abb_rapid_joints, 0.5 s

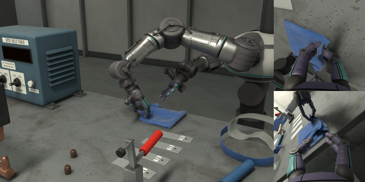R joints 63 -4 93 92 -138 -31 147, 264 235 903, 13 91 -40, 78 -34 -52, 24, tips 0 -18 96, 8 17 97, -8 18 97. L joints 109 7 -54 78 41 -81 124, 268 376 879, -40 -21 -89, 90 8 -42, 0, tips 0 4 97, 8 -3 98, -8 -3 98. Torso joints 288. Camera -191 1132 1272, 51 -79 -33, -84 -54 -2
T_ROB_R: MoveAbsJ [62.9,-3.8,93.3,91.7,-137.6,-31.3,147.2], vmax, fine, tool0;
T_ROB_R: g_MoveTo 24.3;
T_ROB_R: Set_thumb [0.0,-18.2,96.1];
T_ROB_R: Set_index [7.6,17.1,96.8];
T_ROB_R: Set_middle [-7.6,17.6,96.8];
T_ROB_L: MoveAbsJ [109.5,7.3,-53.6,77.6,40.7,-80.6,123.7], vmax, fine, tool0;
T_ROB_L: g_MoveTo 0.0;
T_ROB_L: Set_thumb [0.0,3.5,97.2];
T_ROB_L: Set_index [7.6,-2.6,97.8];
T_ROB_L: Set_middle [-7.6,-3.0,98.0];
Set_torso [288.0];

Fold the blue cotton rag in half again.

T_ROB_R: MoveAbsJ [70.6,-4.9,86.9,90.2,-136.2,-27.1,136.3], vmax, fine, tool0;
T_ROB_R: g_MoveTo 28.0;
T_ROB_R: Set_thumb [0.0,-20.2,96.1];
T_ROB_R: Set_index [7.6,19.1,96.8];
T_ROB_R: Set_middle [-7.6,19.6,96.8];
T_ROB_L: Set_thumb [0.0,-13.6,87.3];
T_ROB_L: Set_index [7.6,11.4,90.1];
T_ROB_L: Set_middle [-7.6,11.4,90.0];
